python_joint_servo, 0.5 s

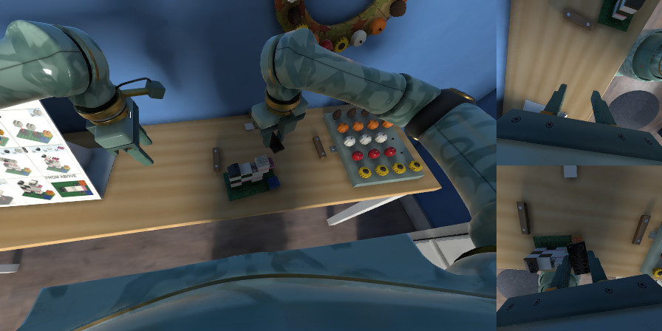R joints 77 31 -68 116 124 -135 110, 436 -111 147, 1 0 -100, 32 -95 0, 31. L joints 98 50 -87 124 126 -112 30, 421 195 181, 0 0 -100, -99 -16 0, 47. Torso joints 253. Base. Camera 166 -8 528, 47 -6 -88, -13 -99 0
right.servo_j([1.340, 0.539, -1.195, 2.018, 2.160, -2.350, 1.914])
right.gripper.move(0.031)
left.servo_j([1.711, 0.881, -1.511, 2.166, 2.190, -1.954, 0.516])
left.gripper.move(0.047)
torso.move(0.253)
base.move(0.000, 0.000, 0.000)

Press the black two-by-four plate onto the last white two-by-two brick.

right.servo_j([1.425, 0.471, -1.316, 2.097, 2.173, -2.271, 2.236])
right.gripper.move(0.000)
